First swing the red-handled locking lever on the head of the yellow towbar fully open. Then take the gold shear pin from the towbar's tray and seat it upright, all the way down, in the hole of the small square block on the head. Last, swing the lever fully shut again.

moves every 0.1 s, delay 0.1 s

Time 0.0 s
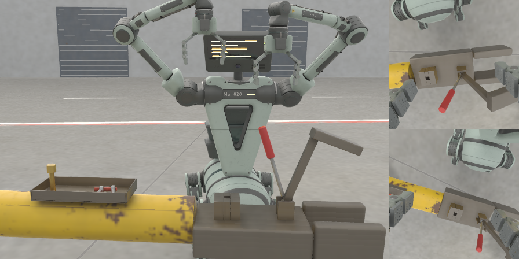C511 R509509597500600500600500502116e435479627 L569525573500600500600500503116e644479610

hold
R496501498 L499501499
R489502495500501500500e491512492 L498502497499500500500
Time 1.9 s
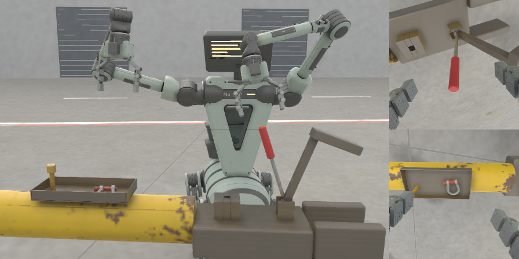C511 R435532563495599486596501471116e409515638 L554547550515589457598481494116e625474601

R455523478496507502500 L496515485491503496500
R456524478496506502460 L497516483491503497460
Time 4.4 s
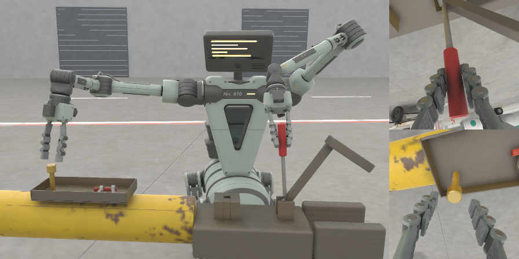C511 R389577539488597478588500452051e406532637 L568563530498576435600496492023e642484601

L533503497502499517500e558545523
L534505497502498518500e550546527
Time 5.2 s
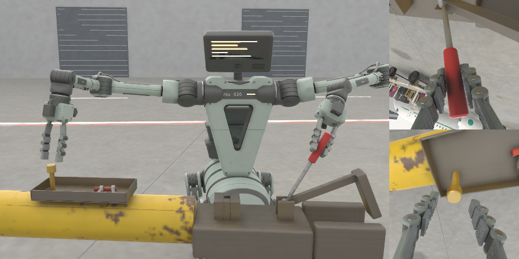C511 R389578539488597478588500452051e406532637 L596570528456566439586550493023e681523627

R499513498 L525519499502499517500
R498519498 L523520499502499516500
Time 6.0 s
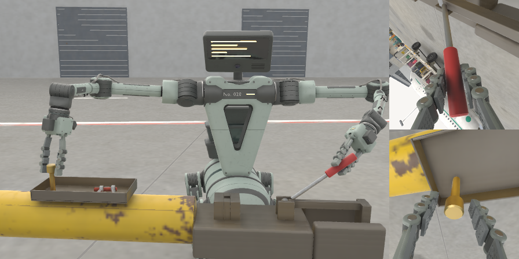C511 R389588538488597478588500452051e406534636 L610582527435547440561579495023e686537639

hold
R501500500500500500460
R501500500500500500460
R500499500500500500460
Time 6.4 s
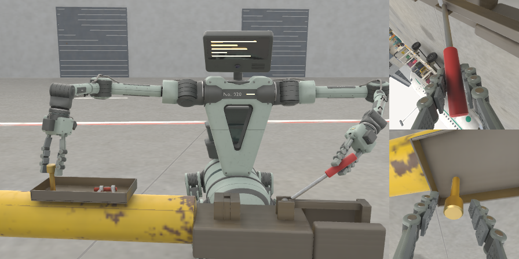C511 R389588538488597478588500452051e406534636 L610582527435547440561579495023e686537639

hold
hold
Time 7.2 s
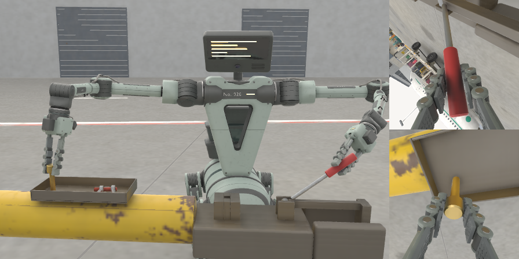C511 R389588538488597478588500452026e406534636 L610582527435547440561579495023e686537639

R510473499
R519468498
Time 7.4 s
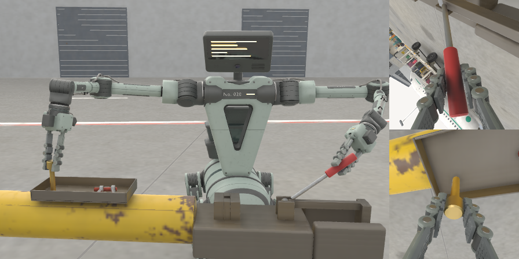C511 R390582538488597477588500452026e406533636 L610582527435547440561579495023e686538639

R534472498
R547481498
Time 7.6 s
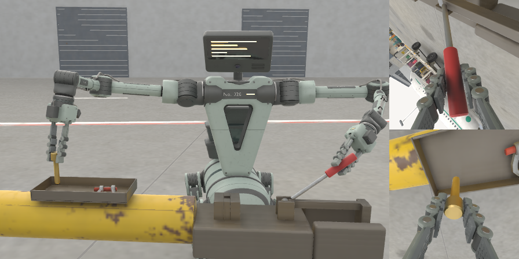C511 R394577538488597477588500452026e406532636 L610582527435547440561579495023e686537639

R552488498
R553492498
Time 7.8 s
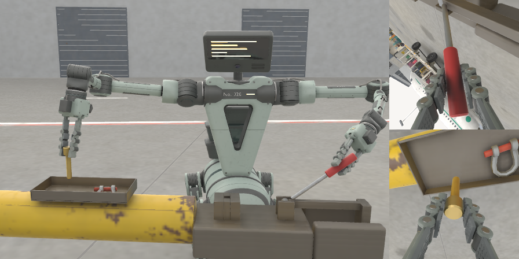C511 R405573537487596477588500452026e407531635 L610582527435547440561579495023e686537639

R554494497
R555495497e505486487
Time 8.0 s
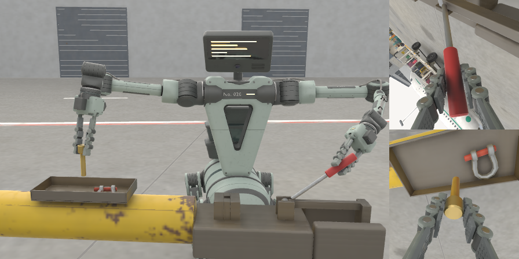C511 R417572537487597477588500452026e407530633 L610582527435547440561579495023e686538639

R555497498e506485485
R554497498e507485483
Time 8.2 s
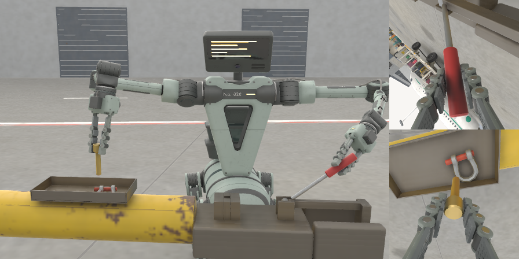C511 R429571537487597477588500452026e408527630 L610582527435547440561579495023e686538639

R554499498e509484480
R554499498e511484478
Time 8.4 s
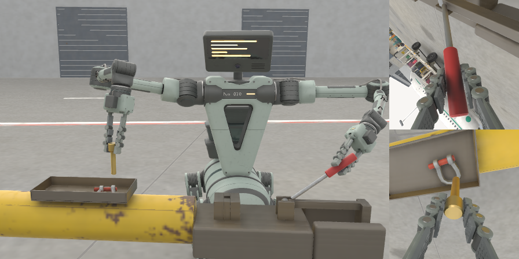C511 R444570536487597477588500452026e411522624 L610582527435547440561579495023e686537639

R554500498e514482476
R554500497
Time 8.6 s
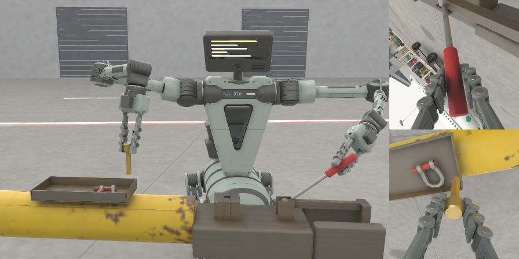C511 R455570536487597477588500452026e414518619 L610582527435547440561579495023e686537639

R554501497
R554502497
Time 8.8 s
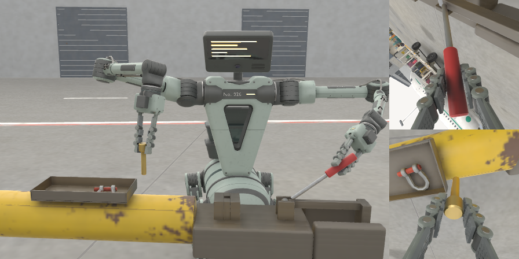C511 R464570536487597477588501452026e416516616 L610582527435547440561579495023e686538639

R555502497e524483470
R554503498e528482470
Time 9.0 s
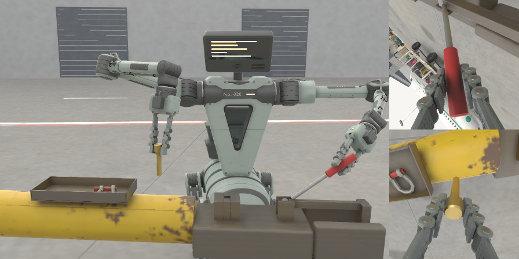C511 R479571535487597478588500452026e424510606 L610582527435547440561579495023e686537639

R554504498e530484470
R553506498e532488470
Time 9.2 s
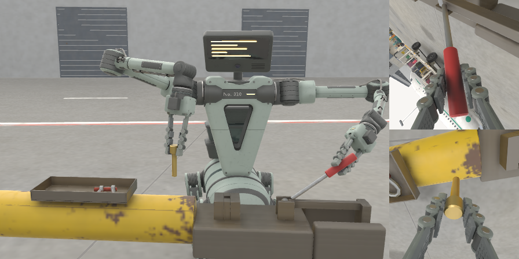C511 R488572535487597478588501452026e427508602 L610582527435547440561579495023e686537639

R553507497e535490470
R553509497e537492471
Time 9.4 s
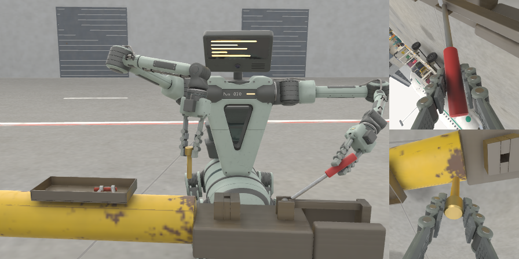C511 R502574535487597478588500452026e438504592 L610582527435547440561579495023e686537639

R550511498e537495474
R545512498
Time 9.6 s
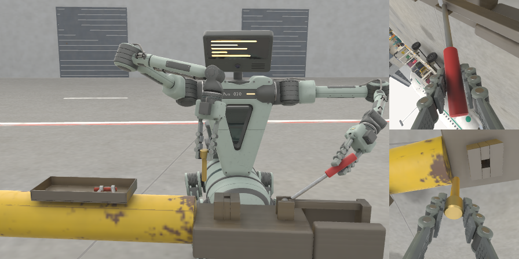C511 R511576534487597478588501452026e443503589 L610582527435547440561579495023e686537639

R536514498
R527514498
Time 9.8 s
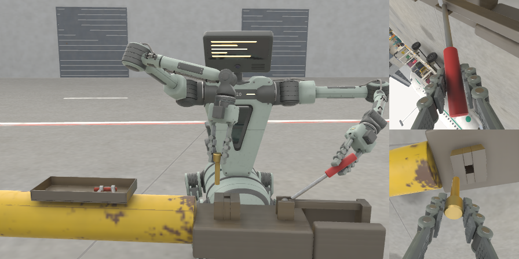C511 R520578534487597478588500452026e451503584 L610582527435547440561579495023e686538639

R516513499
R507510499
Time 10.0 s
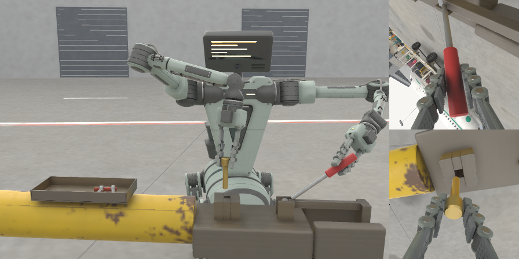C511 R525582534488597478588500452026e456504580 L610582527435547440561579495023e686538639

R502506500
hold
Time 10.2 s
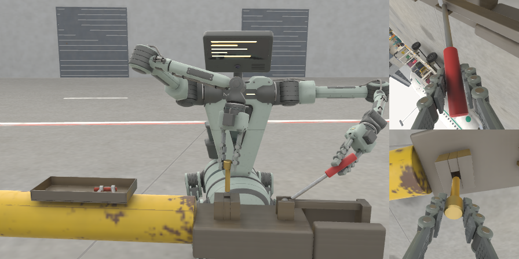C511 R526584534488597477588500452026e457505579 L610582527435547440561579495023e686538639

R500500500
hold
hold
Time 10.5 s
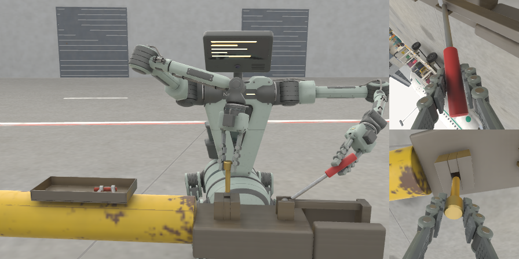C511 R526584534488597477588500452026e457505579 L610582527435547440561579495023e686538639

R499504499
R499508499
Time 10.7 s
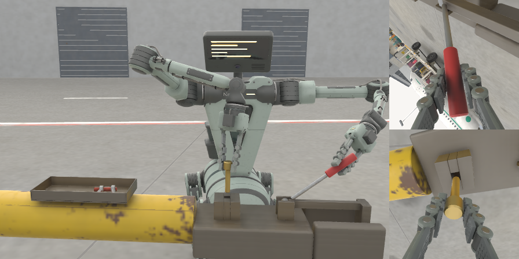C511 R526584534488597477588500452026e457505579 L610582527435547440561579495023e686538639

R499511499
R500512500
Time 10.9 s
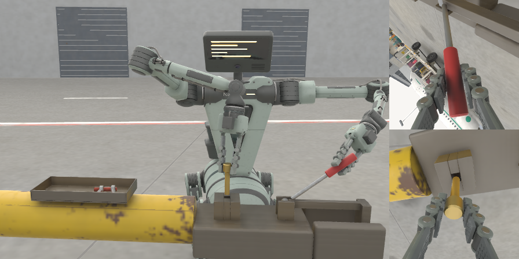C511 R526587534488597477588500452026e457506578 L610582527435547440561579495023e686538639

R500514500
R501517500
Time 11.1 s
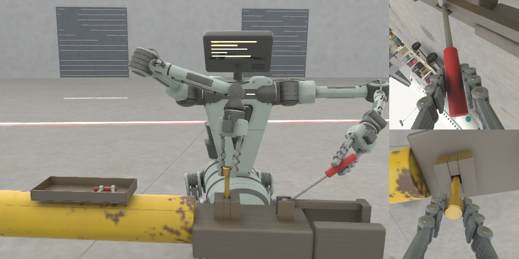C511 R526590534488597477588500452026e457508578 L610582527435547440561579495023e686538639

R501521500e504506495
R501523500
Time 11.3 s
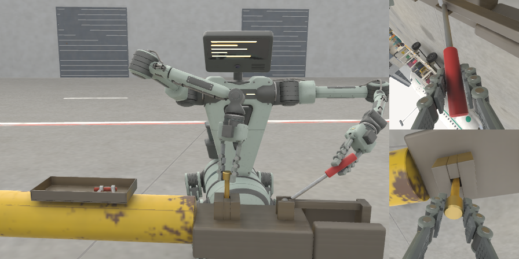C511 R526593534488597477588500452026e457509577 L610582527435547440561579495023e686538639

R500520499
R500518500
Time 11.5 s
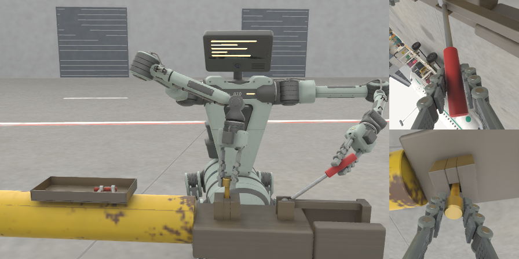C511 R526598534488597477588500452026e458510576 L610582527435547440561579495023e686537639

R500512500
R501508500
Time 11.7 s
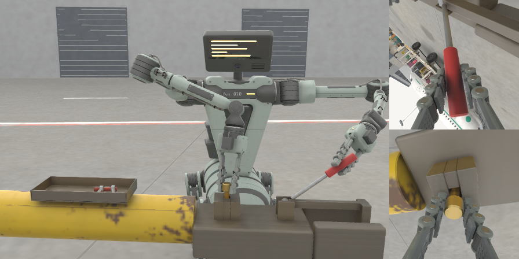C511 R526602534488597477588500452026e459512575 L610582527435547440561579495023e686537639

R501504500
hold
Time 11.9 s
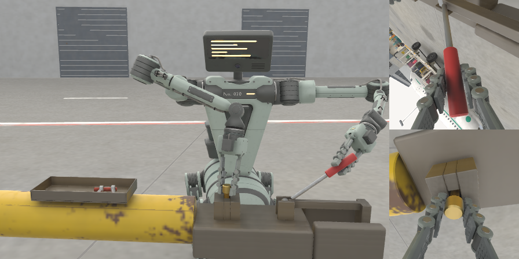C511 R526603534488597477588500452026e459513575 L610582527435547440561579495023e686537639

R500503500500500500500
hold
R500503500500500500515
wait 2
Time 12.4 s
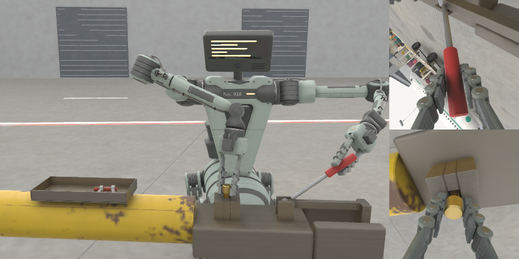C511 R526603534488597477588500452026e459513575 L610582527435547440561579495023e686537639

hold
hold
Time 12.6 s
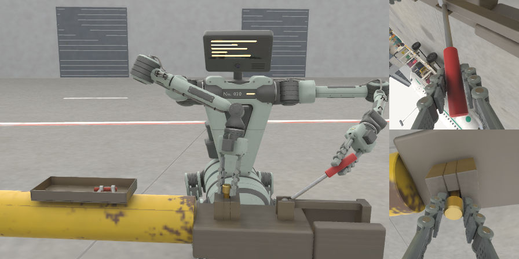C511 R526604534488597477588500452036e459513575 L610582527435547440561579495023e686537639

hold
R501499500500500500534 L503502500
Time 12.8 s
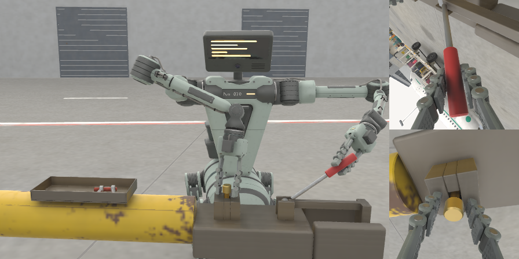C511 R526604534488597477588500452041e459513575 L610582527435547440561579495023e686537639

R501493500 L498497501500500496500
R500484500 L492490501500500491500
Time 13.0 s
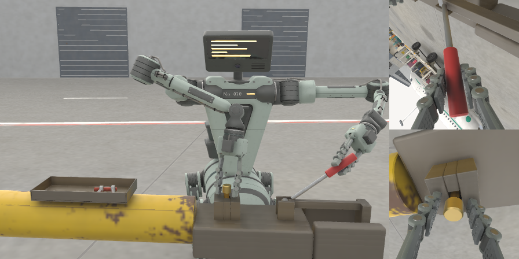C511 R526604534488597477588500452047e459513575 L610582527435547440561579495023e686537639

R497471501 L482481502499501485500
R493462505 L472472503498501480500
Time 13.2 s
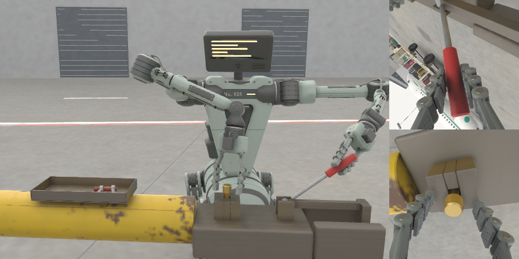C511 R526600533487597477588500452071e458512575 L610582527438550440565576497023e686536639

R484460513e482480519 L465469504497502478500
R474465520e474482524 L464472504497503479500
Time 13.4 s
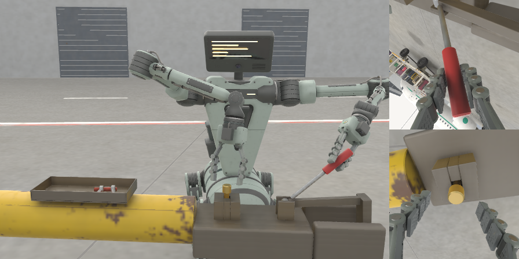C511 R525592534488597477588500452075e456508578 L606578527446558439574567497024e685532636

R471474523 L464477504497503480500
R472483522 L463479504497503480500
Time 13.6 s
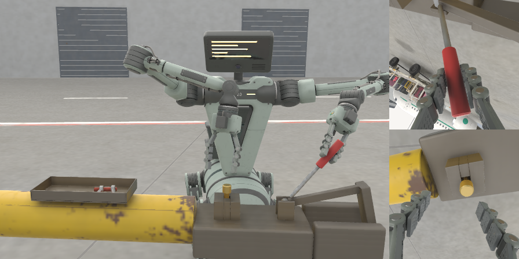C511 R520584538488596477588500452075e450504583 L600572528455565439584555497023e683526630

R478491516 L462483504498503480500
R486495510 L461486504498503480500
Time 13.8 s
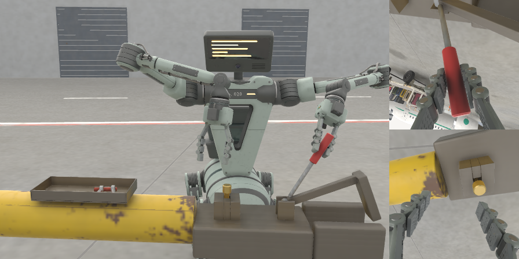C511 R513580543488596477588499452075e443503589 L594568528465570438591542496023e679519622

R493498505 L459489504498503479500
L458492504498503479500
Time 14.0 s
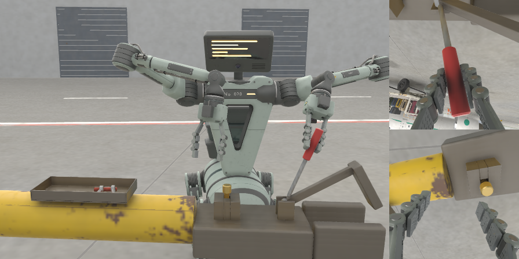C511 R510579546488597477588500452075e440503591 L587566529475573437596529495023e673511614

L459495504499503480500
L459499503499502480500e439463466
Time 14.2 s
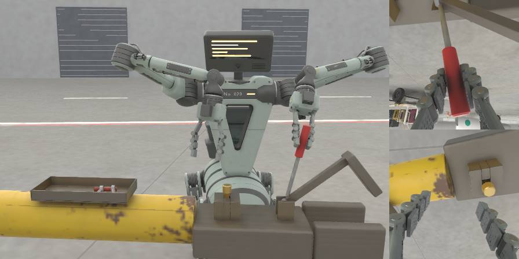C511 R510578546488597477588500452075e440503592 L579564529486576436599514495023e663503606

R499501500 L459502503499502480500e433467469
L460505503499502480500e432474472
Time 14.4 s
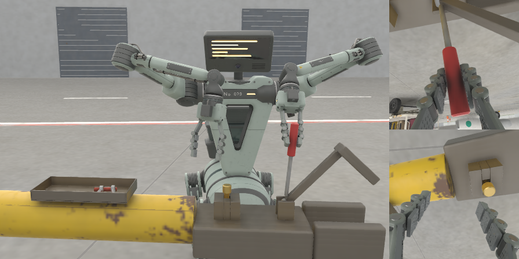C511 R510578546487597477588500452075e440503592 L572563530497577436600500495023e651495598

L463507503499503481500e434482477
L466509503499503482500e438488482
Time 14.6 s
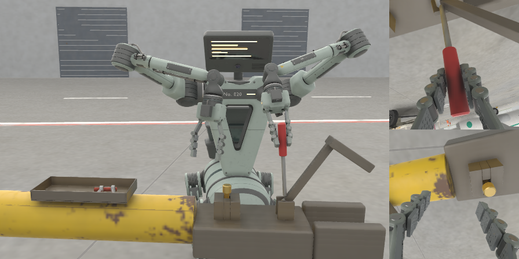C511 R510578546487597477588500452075e440503592 L564563530508576435599485495023e637490592

L474509502499502486500
L483507501500502491500
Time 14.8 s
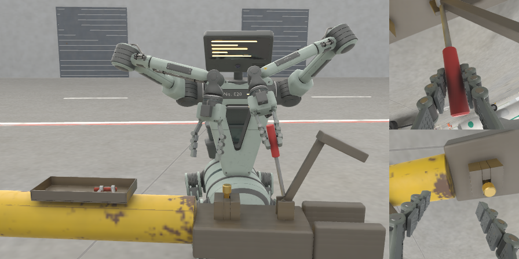C511 R509579546487597477588500452075e440503592 L558565531517573434596473495023e624487589

L492504501
L494504500500502498500
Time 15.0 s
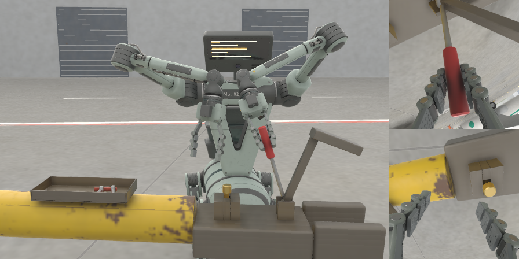C511 R510579546487597477588500452075e440503592 L555565531522572434594466495023e617486587

hold
hold
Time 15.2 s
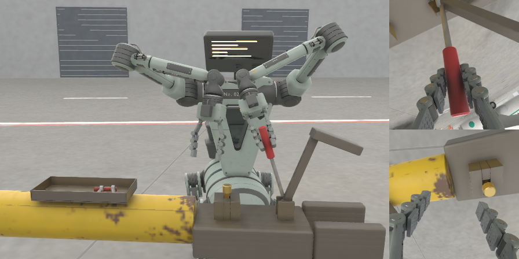C511 R510578546487597477588500452075e440503592 L555565531522572434594466495023e617486587

hold
hold
hold
R499501499
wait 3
L494504500500501498521
hold
hold
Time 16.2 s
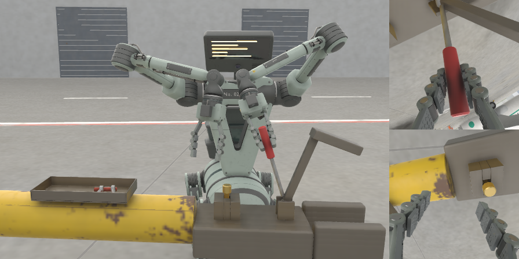C511 R509579546487597477588500452075e440504592 L555565531522572434594466495023e617486587

L494504500500502498500
L495503500
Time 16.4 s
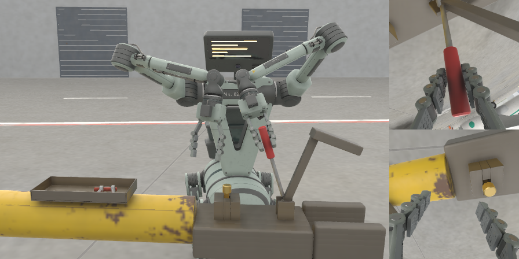C511 R509579546488597477588500452075e440504592 L554566531522572434594466494035e616487586

hold
hold
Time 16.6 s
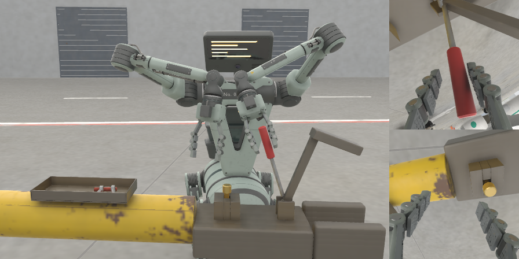C511 R509579546488597477588500452075e440504592 L553567531522572434593465493044e615487586

hold
L499497502500500500531
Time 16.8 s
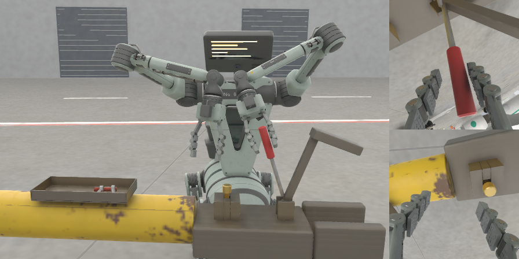C511 R509579546488597477588500452075e440504592 L553566531522572434593465493044e615486586

L498494506
L497488511
